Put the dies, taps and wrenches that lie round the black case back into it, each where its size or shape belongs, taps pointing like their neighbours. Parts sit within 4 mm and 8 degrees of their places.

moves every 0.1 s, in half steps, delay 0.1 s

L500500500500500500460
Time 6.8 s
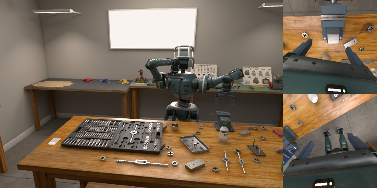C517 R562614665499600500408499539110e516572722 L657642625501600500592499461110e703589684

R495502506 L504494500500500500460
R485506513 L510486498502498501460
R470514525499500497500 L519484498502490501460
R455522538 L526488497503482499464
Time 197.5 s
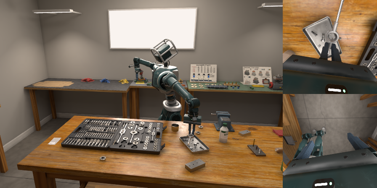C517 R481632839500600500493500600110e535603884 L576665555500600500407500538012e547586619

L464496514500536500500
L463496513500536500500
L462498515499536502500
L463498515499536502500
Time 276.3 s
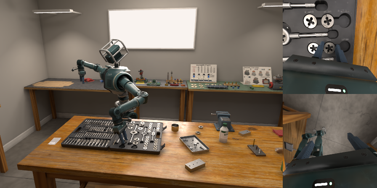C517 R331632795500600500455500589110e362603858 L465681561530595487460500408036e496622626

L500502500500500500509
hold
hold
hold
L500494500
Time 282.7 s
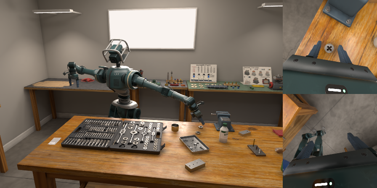C517 R322632753500600500420500560110e323603823 L618678629552585506511500401054e550630689

hold
hold
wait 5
L498514495
L496526494
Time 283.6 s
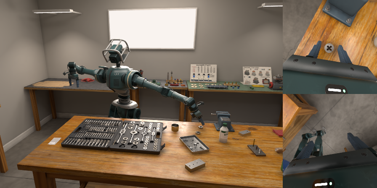C517 R322632753500600500420500560110e323603823 L617678628552585506511500401054e550630689

L495526496
L498522499
L500520500
L500518500
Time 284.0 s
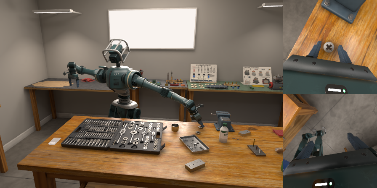C517 R322632753500600500420500560110e323603823 L617683627552585506511500401054e549631688

hold
hold
L500500500500500500475
hold
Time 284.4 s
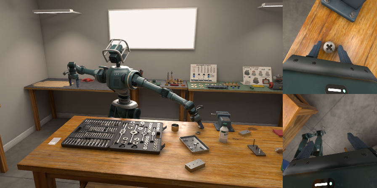C517 R322632753500600500420500560110e323603823 L617685627552585506511500401054e549632688

hold
hold
hold
hold
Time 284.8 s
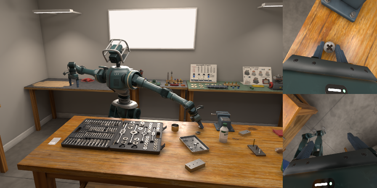C517 R322632753500600500420500560110e323603823 L617686627552585506511500401037e549632687

hold
L500500500500500500490
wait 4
L500490500
L500476500
L500458500
L500442500
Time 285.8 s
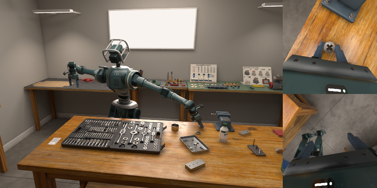C517 R322632753500600500420500560110e323603823 L617682627552585506511500401036e550630688

L500436500
L500440500
L500456500
L500470500
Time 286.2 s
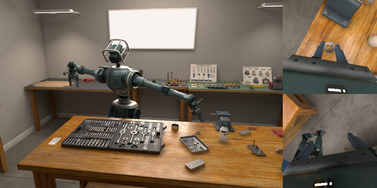C517 R322632753500600500420500560110e323603823 L617671627552585506511500401036e551627689

L500486500
hold
hold
B500500496
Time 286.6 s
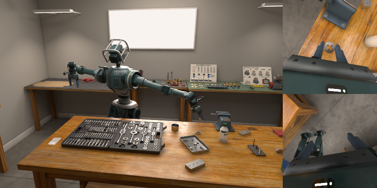C517 R322632753500600500420500560110e323603823 L617667627552585506511500401036e551626689

B500500485
B500500470
B500500455
B500500443
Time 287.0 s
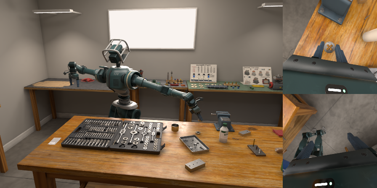C517 R322632760500600500424500565110e329603832 L609667617552585502505500400036e545626680

L500498500 B500500435
B500500431
B500500430
B499500434
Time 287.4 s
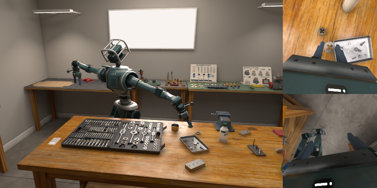C517 R325632780500600500436501577110e341603849 L582667590552585494488500401036e532626665

B499500442
B500500454
B500500468
B500500484
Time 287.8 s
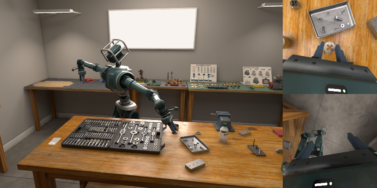C517 R331632801500600499451501587110e360603865 L551667568550585484471500404036e515626651

hold
hold
hold
hold
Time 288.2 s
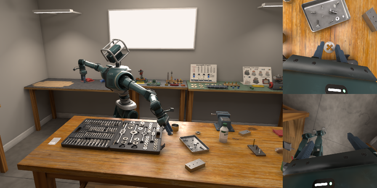C517 R332632804500600500454500589110e363603867 L545667565550585483468500405036e512626649

hold
L494490499
L485482495
L465482489500506500500
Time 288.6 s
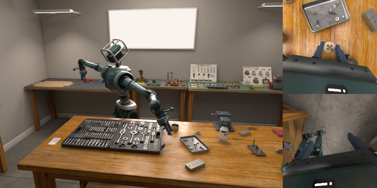C517 R332632804500600500454500589110e363603867 L544665565550585483468500405036e512626649

L445488484500512500500
L435492479500522500500
L429496476500532500500e496512500
L428498478500538500500e493524501
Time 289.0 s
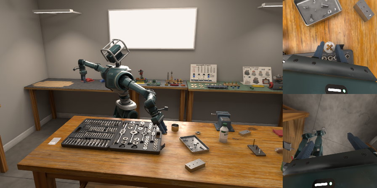C517 R332632804500600500454500589110e363603867 L532663561547585477456500410036e511625648

L427498477500538500500e494516499
L427500477500536500500
L427500477500538500500
L427498477501538503500
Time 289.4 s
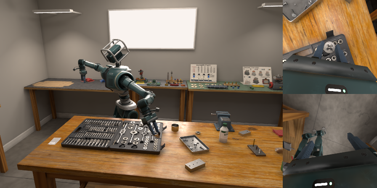C517 R332632804500600500454500589110e363603867 L516663555540585465433500426036e510628647

L427498477499538502500
L427498477499536502500
L427500477500536500500
L427504477500538500500
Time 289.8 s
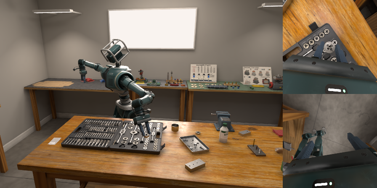C517 R332632804500600500454500589110e363603867 L500663550527585456415500447036e508628646

L430510479500536500500
L438516481499534502500
L448522483499530502500
L461528488500526500500
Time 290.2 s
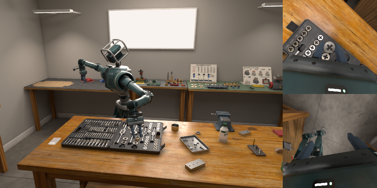C517 R332632804500600500454500589110e363603867 L486666546515585450404500472036e506627643

L475532492500522500500
L488534496499518502500
L496534498499512502500
L500526500500506500500
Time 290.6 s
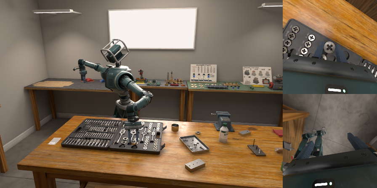C517 R332632804500600500454500589110e363603867 L481673544507585448401500487036e505627642

L500516500
L500508500500502500500
L500502500
hold
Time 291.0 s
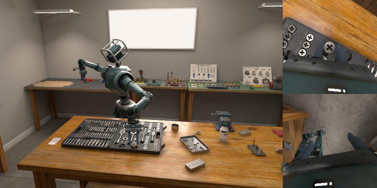C517 R332632804500600500454500589110e363603867 L481677544506585448401500489036e505628643

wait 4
L502500501
hold
hold
hold
L501506503
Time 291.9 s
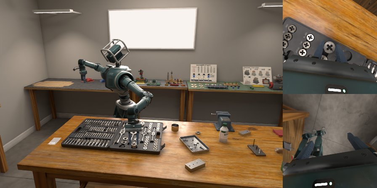C517 R332632804500600500454500589110e363603867 L481677544505585448401500489036e505628643

L503514504
L504518502
L502514501
L500508500
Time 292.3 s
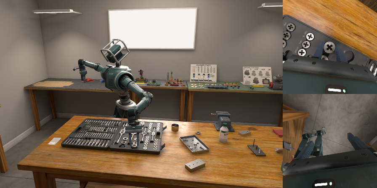C517 R332632804500600500454500589110e363603867 L482679545506585448401500489037e505629643

hold
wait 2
L500500500
L500496500
hold
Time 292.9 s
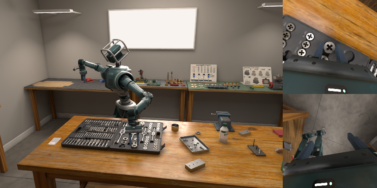C517 R332632804500600500454500589110e363603867 L482679545506585448401500489036e505629643

L497496501
L497502501
L498506499
L501508498e501494498
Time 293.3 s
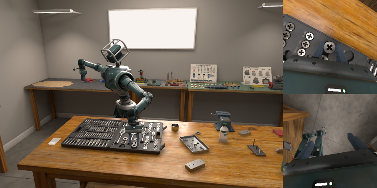C517 R332632804500600500454500589110e363603867 L482679545505585448401500489036e505629643

L500510500
L502510501
hold
hold
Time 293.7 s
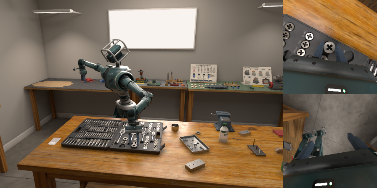C517 R332632804500600500454501589110e363603867 L482680545505585447401499490036e505628643

L502504501
L502500501
hold
hold
L503500499
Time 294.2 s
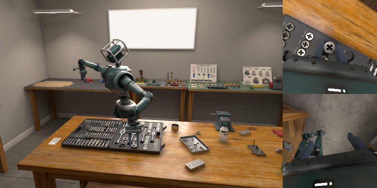C517 R332632804500600500454500589110e363603867 L482680545505585448401500490036e505628643

L503502499
L500504500
L500506500
hold
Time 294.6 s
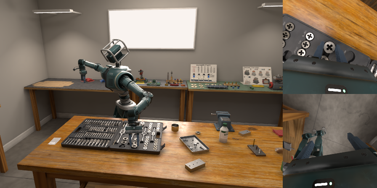C517 R332632804500600500454500589110e363603867 L482680545505585448401500489036e505628643

hold
L500500500
hold
L500500500500500500510
L500500500500500500509
hold
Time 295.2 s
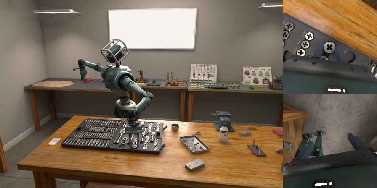C517 R332632804500600500454500589110e363603867 L482681544505585448401500489041e505629643

hold
hold
L500494500
L500488500
L500482500
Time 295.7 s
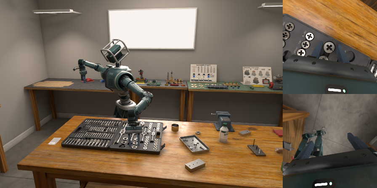C517 R332632804500600500454500589110e363603867 L482679544505585448401500489045e505628643

L500478500
L500484500
L500490500
hold
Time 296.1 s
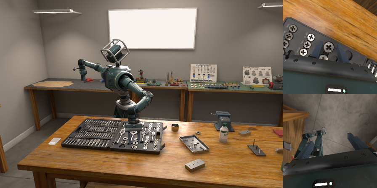C517 R332632804500600500454500589110e363603867 L482676545505585448401500489045e506628643

hold
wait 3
L500490500500500500509
L500480500
L500470500
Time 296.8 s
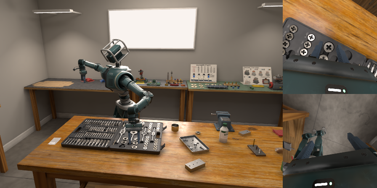C517 R332632804500600500454500589110e363603867 L482675544505585448401500489048e506628643

L499462502
L498466499
L500478500
L500490500
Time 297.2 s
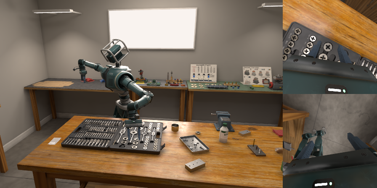C517 R332632804500600500454500589110e363603867 L482668545505585448401500489054e506627643

L500496500
hold
hold
B500500501
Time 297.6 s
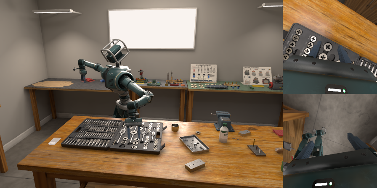C517 R332632804500600500454500589110e363603867 L482666545506585448401500489054e506627643

B500500509
B499500523
B499500538
B499501551
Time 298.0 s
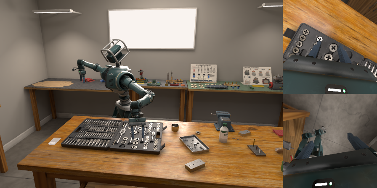C517 R330633799500600500450501586110e359603865 L492666547508585448401500485054e509626645

B498501562
B498501568
B498500570
B498500567
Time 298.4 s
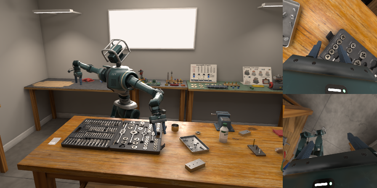C517 R325632777500600500434500575110e342603848 L531667560517585451406500466054e529627659

B498500562
B499501551
B499501539
B500500523
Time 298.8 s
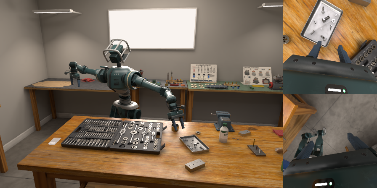C517 R324632757500600500422500563110e327603829 L565667579526585455413500451054e546627677

hold
hold
hold
hold
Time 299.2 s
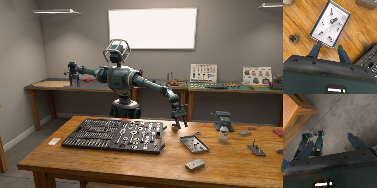C517 R324633754501600500420500561110e325603824 L569666582527585455414500448054e549627681

hold
hold
L504492502
L513484506
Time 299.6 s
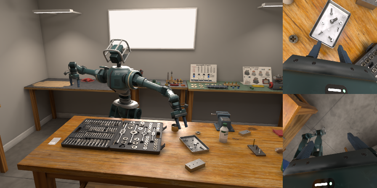C517 R324632754500600500420500561110e325603824 L569666582527585455414500448054e549627681

L531484518
L551488527
L570494539
L583496545e504520524
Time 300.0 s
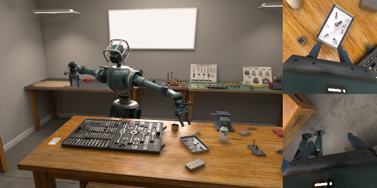C517 R324632754500600500420500561110e325603824 L580663588527585455414500448054e550628685

L588502548e499524520
L585508544
L576518540
L565528536
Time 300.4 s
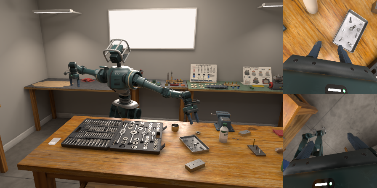C517 R324632754500600500420500561110e325603824 L596664597527585456414500448054e550631688

L546540525
L527546513
L513544506
L504536502
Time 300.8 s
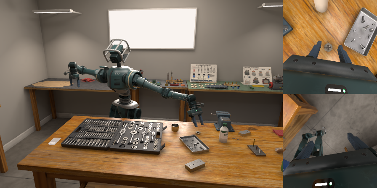C517 R324632754501600500420500561110e325603824 L605674602527585456414500448054e550634690

L500526500
L498516499
L498508499
hold
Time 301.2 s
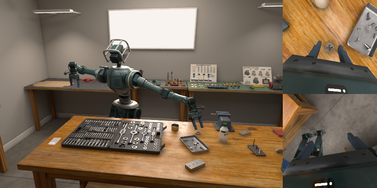C517 R324632754500600500420500561110e325603824 L605678602527585456415500448054e550635689

hold
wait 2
L498512499
L494524499
L496526500499500502500
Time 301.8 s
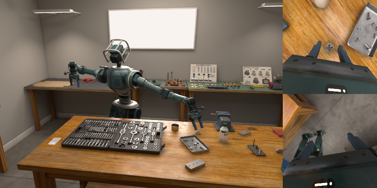C517 R324632754500600500420500561110e325603824 L605679602527585456414500448054e550635689

L498522499
L500520500
L500518500
L500510500
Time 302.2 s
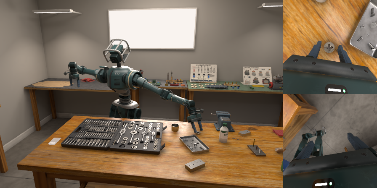C517 R324632754500600500420500561110e325603824 L604684602527585455414499448054e549637689

hold
hold
L500500500500500500475
hold
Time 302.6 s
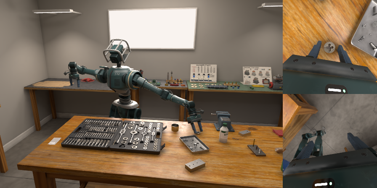C517 R324632754500600500420500561110e325603824 L604685602527585455414499448054e548637689

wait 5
L500500500500500500490
hold
hold
hold
hold
L500490500
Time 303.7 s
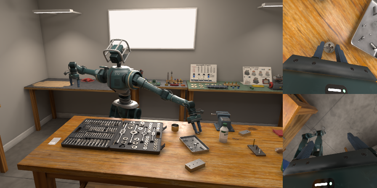C517 R324632754500600500420500561110e325603824 L604685602527585455414499448036e548637689

L500478500501500498500
L500458500
L500442500
L500436500
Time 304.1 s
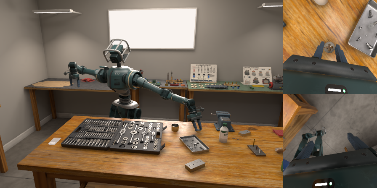C517 R324632754500600500420500561110e325603824 L604677602527585456414500448036e550635690

L500440500
L500454500
L500470500
hold
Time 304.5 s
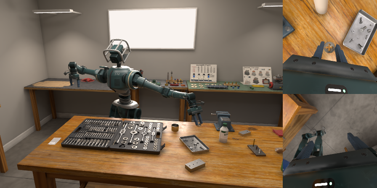C517 R324632754500600500420500561110e325603824 L604668602527585456415500448036e551632690

hold
L500500500
hold
B500500499
B501499492
B503496478
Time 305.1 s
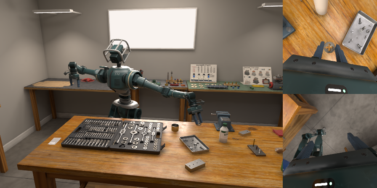C517 R324632754500600500420500561110e325603824 L604667602527585456414500448036e551631690

B506493462
B508491449
B509489439
B509488432
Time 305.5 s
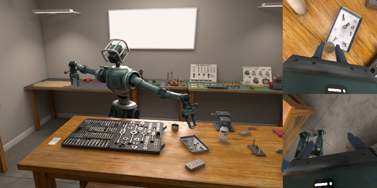C517 R320632769500600500429500570110e331603841 L579667582521585452409500459036e535631674

B510487429
B510488430
B509488435
B508490443
